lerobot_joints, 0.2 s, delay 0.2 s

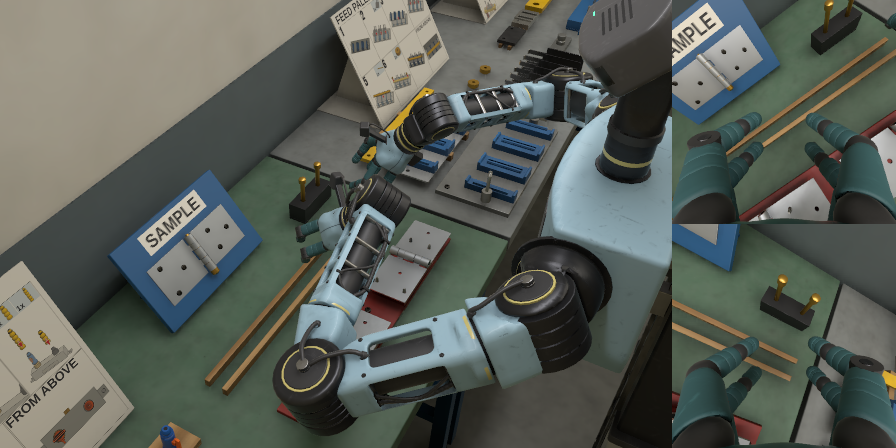R joints 48 56 -58 124 38 -77 123, 523 -191 121, 61 5 -79, 39 -88 25, 50, tips 19 -34 131, 19 33 131, -19 33 131, -19 -34 131. L joints 63 37 -73 125 38 -85 132, 480 49 143, 58 -17 -79, -54 -81 -23, 45, tips 19 30 131, 19 -31 131, -19 -31 131, -19 32 131. Torso joints 738. Base. Camera 17 811 980, 37 -65 -66, -87 -49 0
{"right_j1.pos": 48.1, "right_j2.pos": 55.7, "right_j3.pos": -58.0, "right_j4.pos": 123.5, "right_j5.pos": 37.6, "right_j6.pos": -76.6, "right_j7.pos": 122.5, "right_grip.pos": 45, "right_thumb_x.pos": 18.6, "right_thumb_y.pos": -33.6, "right_thumb_z.pos": 130.9, "right_index_x.pos": 18.6, "right_index_y.pos": 32.9, "right_index_z.pos": 130.7, "right_middle_x.pos": -18.6, "right_middle_y.pos": 33.3, "right_middle_z.pos": 130.7, "right_ring_x.pos": -18.6, "right_ring_y.pos": -33.6, "right_ring_z.pos": 131.0, "left_j1.pos": 62.8, "left_j2.pos": 37.4, "left_j3.pos": -73.3, "left_j4.pos": 124.7, "left_j5.pos": 37.9, "left_j6.pos": -85.0, "left_j7.pos": 132.1, "left_grip.pos": 40, "left_thumb_x.pos": 18.6, "left_thumb_y.pos": 30.2, "left_thumb_z.pos": 131.2, "left_index_x.pos": 18.6, "left_index_y.pos": -31.0, "left_index_z.pos": 131.2, "left_middle_x.pos": -18.6, "left_middle_y.pos": -31.3, "left_middle_z.pos": 131.1, "left_ring_x.pos": -18.6, "left_ring_y.pos": 32.0, "left_ring_z.pos": 131.4, "t1.pos": 738.2, "forward.pos": 0.0, "left.pos": 0.0, "turn_left.pos": 0.0}

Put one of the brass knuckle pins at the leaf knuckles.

{"right_j1.pos": 40.5, "right_j2.pos": 49.7, "right_j3.pos": -55.1, "right_j4.pos": 108.7, "right_j5.pos": 16.2, "right_j6.pos": -56.9, "right_j7.pos": 147.4, "right_grip.pos": 26, "right_thumb_x.pos": 18.6, "right_thumb_y.pos": -22.7, "right_thumb_z.pos": 131.1, "right_index_x.pos": 18.6, "right_index_y.pos": 22.7, "right_index_z.pos": 131.0, "right_middle_x.pos": -18.6, "right_middle_y.pos": 23.2, "right_middle_z.pos": 131.0, "right_ring_x.pos": -18.6, "right_ring_y.pos": -23.5, "right_ring_z.pos": 131.2, "left_j1.pos": 55.3, "left_j2.pos": 30.2, "left_j3.pos": -73.9, "left_j4.pos": 113.0, "left_j5.pos": 12.8, "left_j6.pos": -71.5, "left_j7.pos": 154.8, "left_grip.pos": 27, "left_thumb_x.pos": 18.6, "left_thumb_y.pos": 22.9, "left_thumb_z.pos": 131.2, "left_index_x.pos": 18.6, "left_index_y.pos": -22.2, "left_index_z.pos": 131.2, "left_middle_x.pos": -18.6, "left_middle_y.pos": -24.3, "left_middle_z.pos": 131.1, "left_ring_x.pos": -18.6, "left_ring_y.pos": 22.9, "left_ring_z.pos": 131.5, "t1.pos": 738.7, "forward.pos": -0.1, "left.pos": -0.1, "turn_left.pos": 0.0}
